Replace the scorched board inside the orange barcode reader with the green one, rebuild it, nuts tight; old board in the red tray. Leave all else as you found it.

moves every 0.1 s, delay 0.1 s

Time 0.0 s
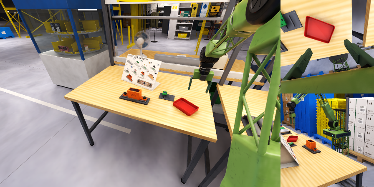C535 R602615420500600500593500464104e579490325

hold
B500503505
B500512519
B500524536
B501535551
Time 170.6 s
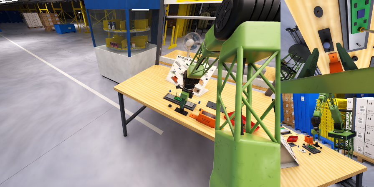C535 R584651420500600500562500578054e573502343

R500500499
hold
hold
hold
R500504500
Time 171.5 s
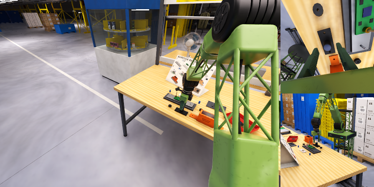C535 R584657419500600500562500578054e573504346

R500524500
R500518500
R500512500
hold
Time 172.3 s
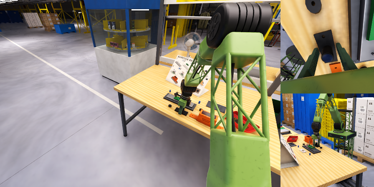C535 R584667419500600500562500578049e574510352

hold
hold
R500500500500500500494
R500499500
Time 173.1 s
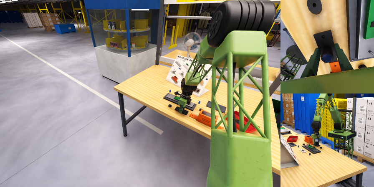C535 R584664419500600500562500578043e574509351

R500463503
R501460509
R503466522
R505476537
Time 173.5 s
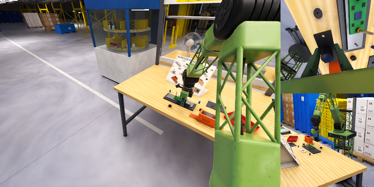C535 R584647423500600500562500578043e572502343

R507487546
R507492547500500500500
R506495542
R505497534
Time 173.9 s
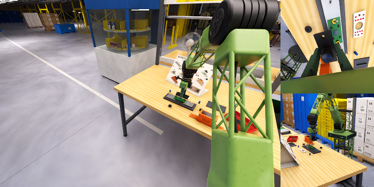C535 R587642441500600499562501578043e573507349

R503497522
R502499513
R500499506
R500499503
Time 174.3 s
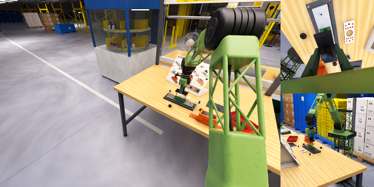C535 R588641450500600500562500578043e574513356

hold
hold
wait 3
R500503500
R501507500
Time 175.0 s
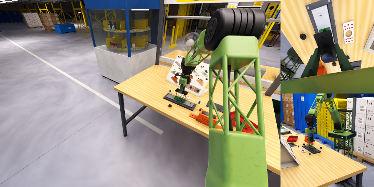C535 R588641451500600500562500578043e574513356

R501509500
R500510499
R499514500
R500518500
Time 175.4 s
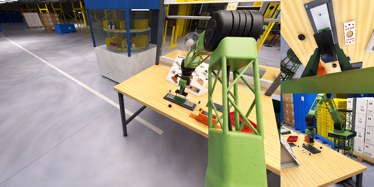C535 R588644451500600500562500578043e575514357

R500521500
R500519500
R500514500
R500508500
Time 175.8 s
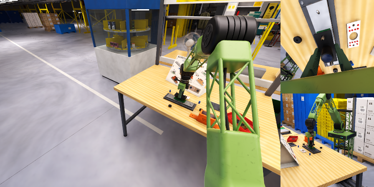C535 R588653451500600500562500578043e575518361

R500503500
R500502500
hold
hold
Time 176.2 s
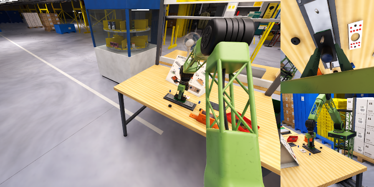C535 R588655451500600500562500578043e575519362

hold
R500501500500500500511
hold
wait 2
R500497500
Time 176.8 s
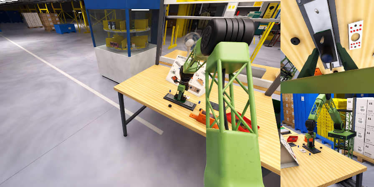C535 R588655451500600500562500578054e575519362

R500493500
R500485500
R500475500
R500466500
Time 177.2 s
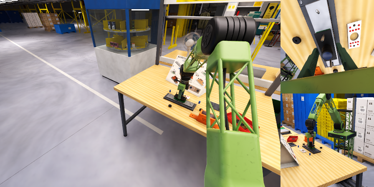C535 R588652451500600500562500578054e575518360

R500460500
R498465506500500500470
R494475518
R490494530
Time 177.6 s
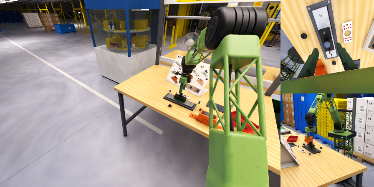C535 R588636452500600500562500578054e574512355

R489515536
R488528538
R487532539
R487530539
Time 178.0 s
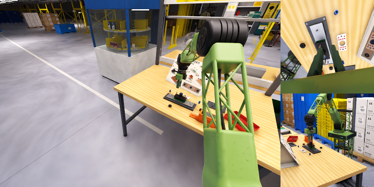C535 R583640466500600500562500578024e572522365

R488531538
R489528534
R491523529
R493517521
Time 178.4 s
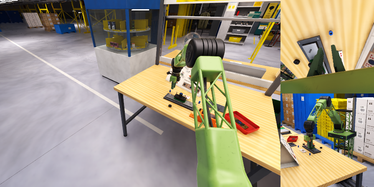C535 R578653483500600499562500578024e569539379

R496510513
R498505507
hold
R500501501
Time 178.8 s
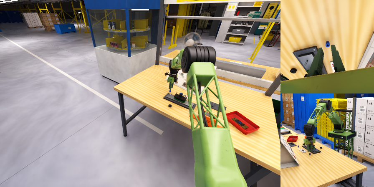C535 R576658489500600500562500578024e568547384

R500500501
hold
hold
hold
R500505500
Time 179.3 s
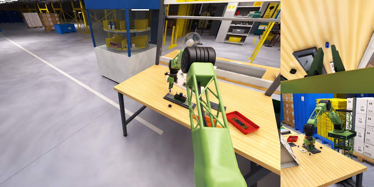C535 R576658490500600500562500578024e568548385

R500510500
R500518501
R500522501
R500519500
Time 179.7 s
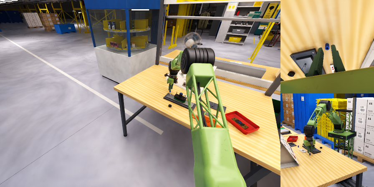C535 R576663490500600500562500578024e568550386

R500511500
hold
R500502500
R500500499500500500484
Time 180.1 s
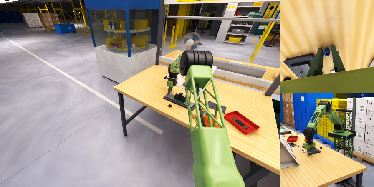C535 R576668490500600500562500578024e568552387

hold
hold
hold
hold
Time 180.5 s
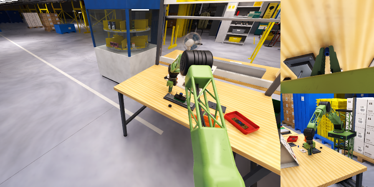C535 R576668490500600500562500578013e568552387

R500500500500500500495
R500499500
R500495500
R500490500
R500480500
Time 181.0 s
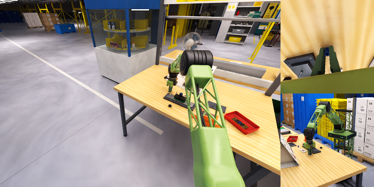C535 R576668490500600500562500578013e568552387

R500471499
R501464493
R502464485
R505470472
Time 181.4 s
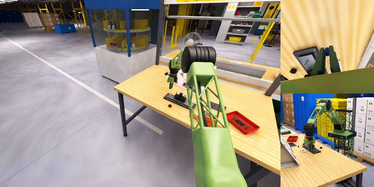C535 R576656489500600500562500578013e568545383

R506479460
R506485454
R506488454
R506490460
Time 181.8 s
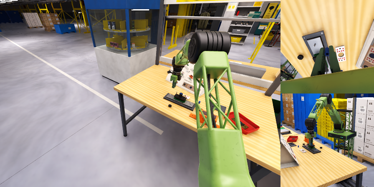C535 R578646473500600501562499578013e569528371

R505492468
R503495479
R502497488
R501499495
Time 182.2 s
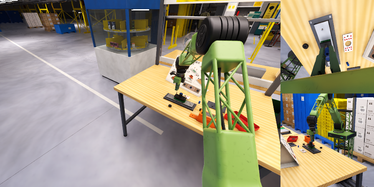C535 R580642459500600501562499578013e570517361

R500500497
hold
hold
hold
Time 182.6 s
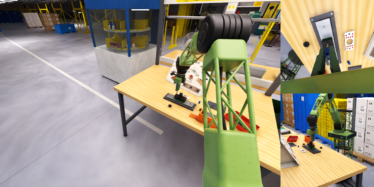C535 R580642457500600500562500578013e570516360

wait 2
R500503500
R501506500
R501508500
R500508500
R499511500
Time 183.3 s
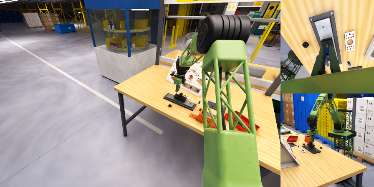C535 R581644457500600500562500578013e570517361

R500514500
R500517500
R500517500
R500513500
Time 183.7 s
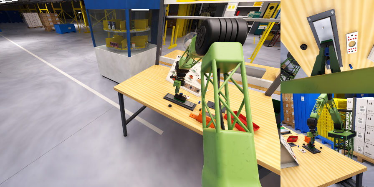C535 R580650457500600500562500578013e571520363

R500507500
R500503500
hold
hold
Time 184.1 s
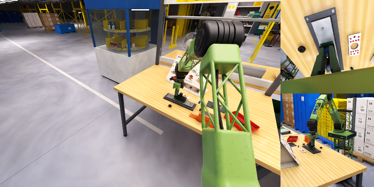C535 R580654457500600500562500578013e571521365

hold
R500500500500500500511
hold
hold
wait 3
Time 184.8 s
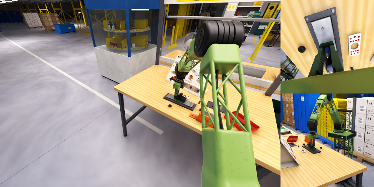C535 R580654457500600500562500578024e571521365

R500497500
R500492500
R500483500
R501472500
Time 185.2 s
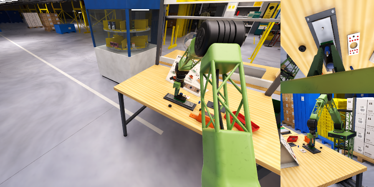C535 R580651457500600500562500578024e571521364

R509468498
R523474495
R536491492
R544508490
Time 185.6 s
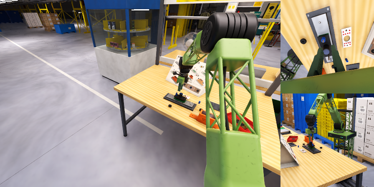C535 R587640456500600500562500578024e573516359

R548520490
R549523490
R548522489
R548523490
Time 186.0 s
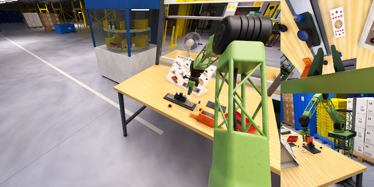C535 R608648451500600500562500578024e585518359

R544522491
R538518492
R529512493500500500500
R517508496
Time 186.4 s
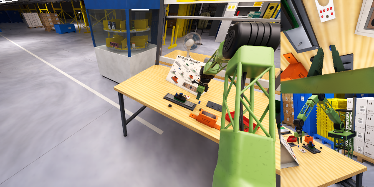C535 R626656447500600500562500578024e597522360

R508504498
R504501499
hold
R501500500
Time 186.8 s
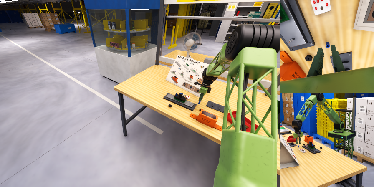C535 R630658446500600500562500578024e600524360

hold
hold
R500505500
R500510500
R501518501
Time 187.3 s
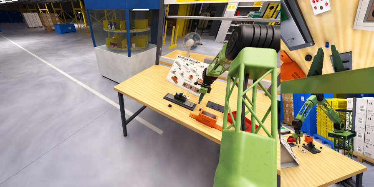C535 R630659446500600500562500578024e601524361

R501521500
R500519500
R500512500
R500505500
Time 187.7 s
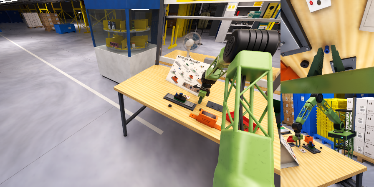C535 R631667446500600500562500578024e602528364

hold
hold
R500500500500500500485
hold
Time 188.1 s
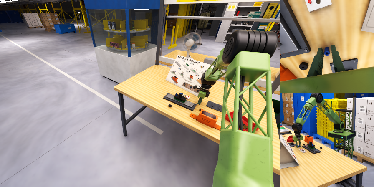C535 R631668446500600500562500578024e602529364

hold
hold
hold
R500500500500500500495
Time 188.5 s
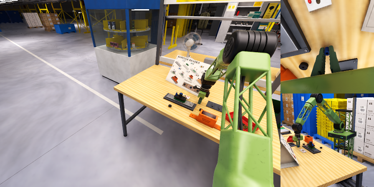C535 R631668446500600500562500578013e602529364

R500497500
R500493500
R500484500
R500475500
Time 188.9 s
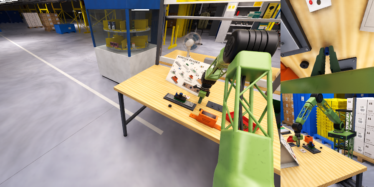C535 R631666446500600500562500578013e602528364

R495467500
R488463500
R476466499
R463475498
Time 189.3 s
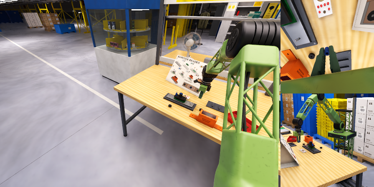C535 R627651446500600500562500578013e598521358

R454484499
R451488499
R455490498
R462492498
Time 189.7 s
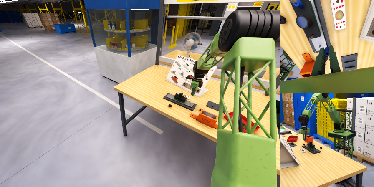C535 R607644445500600500562500578013e587514354

R473494499
R484496499
R492498500
R496500500
